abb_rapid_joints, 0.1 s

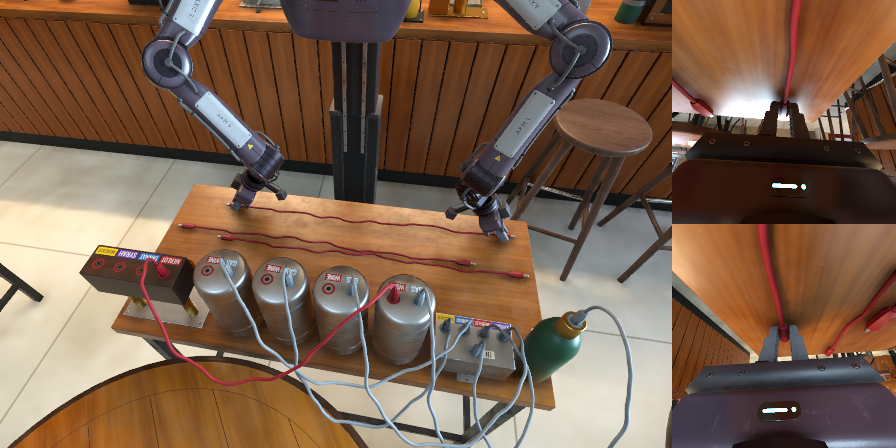R joints 56 24 -130 83 -70 -39 77, 271 -305 16, 1 -57 -82, 100 2 0, 15. L joints 51 53 -121 85 -49 -46 41, 262 464 16, -1 57 -82, -100 -2 0, 15. Torso joints 914. Base. Camera 966 160 859, -61 -14 -78, -19 98 -3
T_ROB_R: MoveAbsJ [56.4,24.2,-130.2,82.9,-70.2,-39.1,76.7], vmax, fine, tool0;
T_ROB_R: g_MoveTo 15.4;
T_ROB_L: MoveAbsJ [51.3,53.3,-121.0,84.7,-48.7,-46.3,41.4], vmax, fine, tool0;
T_ROB_L: g_MoveTo 15.5;
Set_torso [913.7];
Set_base [0.0,0.0,0.0];

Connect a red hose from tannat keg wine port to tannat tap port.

T_ROB_R: MoveAbsJ [57.3,24.9,-129.8,84.9,-71.8,-39.3,77.9], vmax, fine, tool0;
T_ROB_R: g_MoveTo 0.0;
T_ROB_L: MoveAbsJ [52.1,54.6,-120.6,86.7,-50.0,-46.8,41.8], vmax, fine, tool0;
T_ROB_L: g_MoveTo 0.0;
